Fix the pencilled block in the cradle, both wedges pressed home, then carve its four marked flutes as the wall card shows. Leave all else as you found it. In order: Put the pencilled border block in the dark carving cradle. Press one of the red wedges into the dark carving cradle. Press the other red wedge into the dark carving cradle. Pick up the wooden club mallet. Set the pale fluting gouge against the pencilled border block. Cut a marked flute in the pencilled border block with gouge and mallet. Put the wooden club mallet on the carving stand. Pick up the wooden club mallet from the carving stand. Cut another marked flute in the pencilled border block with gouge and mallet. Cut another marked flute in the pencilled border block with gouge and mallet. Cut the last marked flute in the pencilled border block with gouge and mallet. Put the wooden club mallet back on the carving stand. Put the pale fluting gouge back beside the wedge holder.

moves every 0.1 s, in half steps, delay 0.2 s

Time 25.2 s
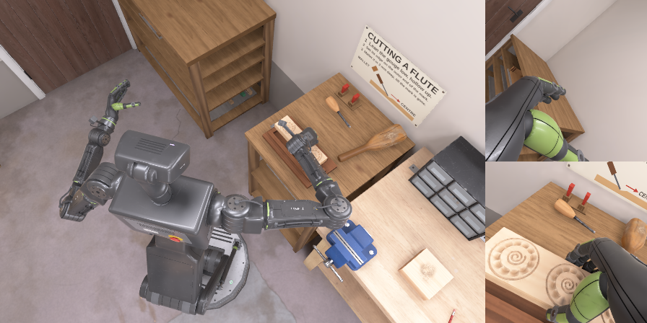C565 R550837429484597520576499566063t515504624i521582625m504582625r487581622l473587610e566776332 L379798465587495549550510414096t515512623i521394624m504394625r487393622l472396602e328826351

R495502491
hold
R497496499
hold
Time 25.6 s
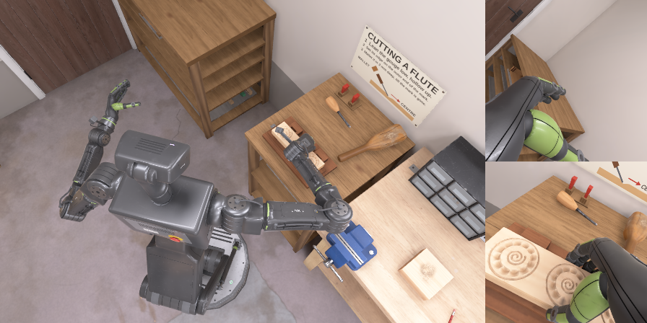C565 R547840425483597519575500566063t515504624i521582625m504582625r487581622l473587610e566776329 L379798465587495549550510414096t515512623i521394624m504394625r487393622l472396602e328826351

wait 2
R503504505500502500500
R507512512502504499500t500558482l499501500
R507518512
R507518508501502502500
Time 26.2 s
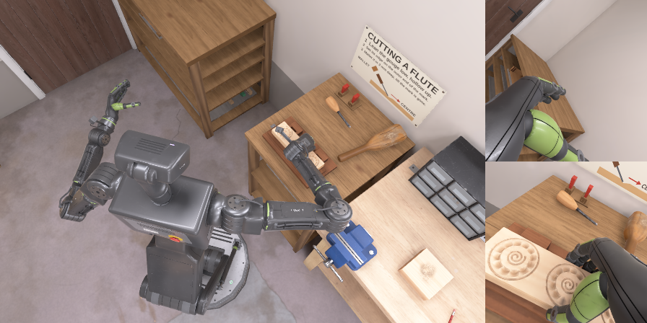C565 R548841426483597519576500566063t515504624i521582625m504582625r487581622l473587610e566776330 L379798465587495549550510414096t515512623i521394624m504394625r487393622l472396602e328826351

R507514505
R506506503
hold
hold
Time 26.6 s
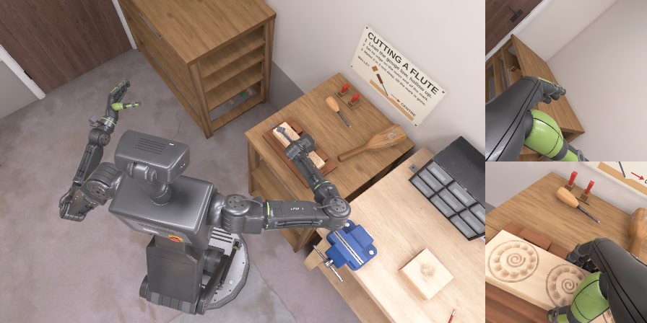C565 R549845428483597520577500564063t513504624i520582625m504582625r487582622l472588610e566778332 L379798465587495549550510414096t515512623i521394624m504394625r487393622l472396602e328826351

hold
R501500497503500501500
R501502497504500503500t503558483i500469493r501491499l501499500
R501506497
R501508497
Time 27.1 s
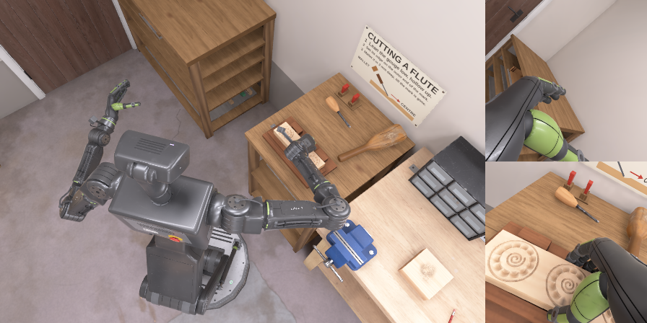C565 R549846428483596521578500563063t513504624i520582625m504582625r487582622l472588610e566778332 L379798465587495549550510414096t515512623i521394624m504394625r487393622l472396602e328826351

R498508496i500469493m500483496l500499500
R496506497503500501500
R496508497
R496510497
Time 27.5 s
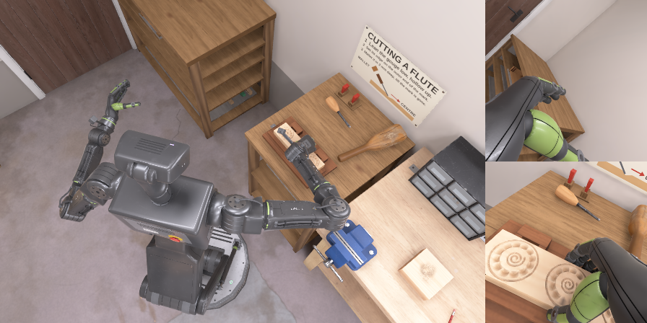C565 R549847428482596522577500563063t514504624i522582625m504582625r488582622l473586610e566779332 L379798465587495549550510414096t515512623i521394624m504394625r487393622l472396602e328826351

Rl500499500
hold
hold
R496500497499500498500
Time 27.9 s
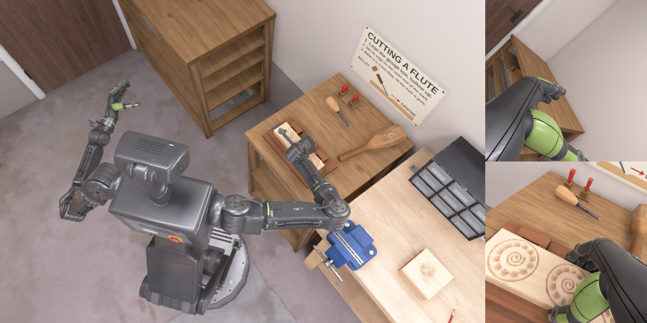C565 R549848428482596522578500563063t514504624i522582625m504582625r488582622l473585610e566779332 L379798465587495549550510414096t515512623i521394624m504394625r487393622l472396602e328826351

R497490499
R499488503499500498500
R502488504
R503492501
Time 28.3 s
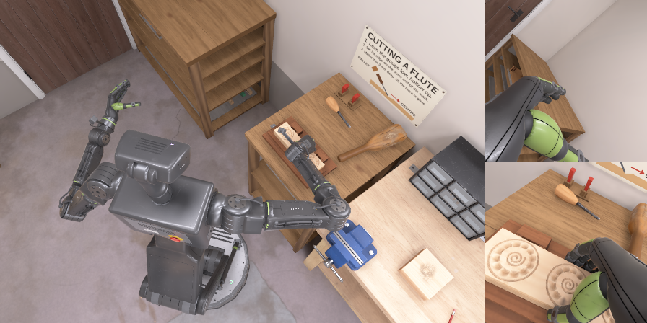C565 R549847428482596521578501563063t514504624i522582625m504582625r488582622l473585610e566779332 L379798465587495549550510414096t515512623i521394624m504394625r487393622l472396602e328826351

R502496499
R502500499
R502504499
R502506499t504558483l499499500
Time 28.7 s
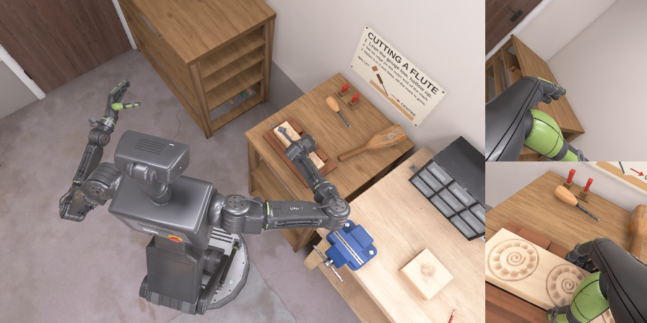C565 R550847428482596521578501563063t514504624i522582625m504582625r488582622l473585610e566779332 L379798465587495549550510414096t515512623i521394624m504394625r487393622l472396602e328826351

R502504499
hold
hold
R499504498
R499506498
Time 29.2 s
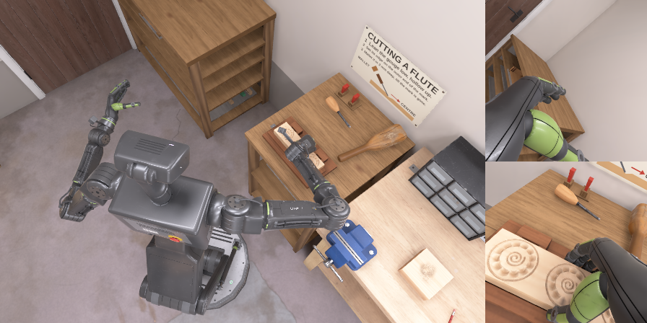C565 R550848428482596521578501563063t514504624i522582625m504582625r488582622l472584610e566779333 L379798465587495549550510414096t515512623i521394624m504394625r487393622l472396602e328826351

R498508496
R498512496
R496514497
R495516496
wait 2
R496510497
R498504496500498496500e500494504
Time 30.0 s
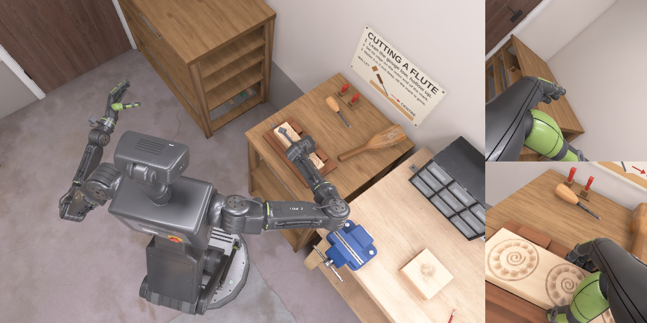C565 R550848428481596521578501563063t515504624i522582625m504582625r488582622l472584610e566779332 L379798465587495549550510414096t515512623i521394624m504394625r487393622l472396602e328826351

R498502496
R498500496
R498500496
hold
